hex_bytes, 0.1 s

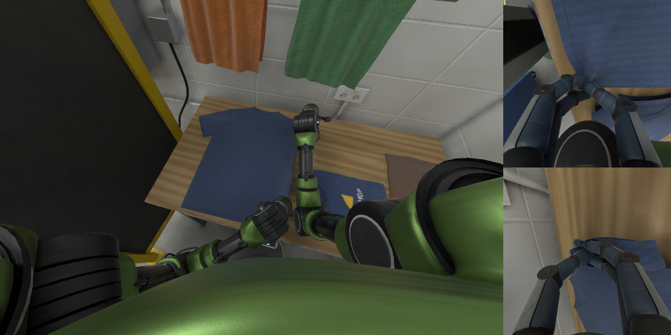R 282 619 570, 33 86 40, -22 48 -85, 0, tips 0 -4 145, 12 8 146, -12 9 146. L 118 679 131, 17 98 -7, 41 -1 91, 0, tips 0 3 144, 12 -9 146, -12 1 143. Base. Head -8 62. Camera 1550, 0 88 47, 100 0 0

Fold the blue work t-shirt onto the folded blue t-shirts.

84D82186F7927DC839FFF8008008008008008008008008007DD809830804828813FFF800800800800800800800800800800800800800800
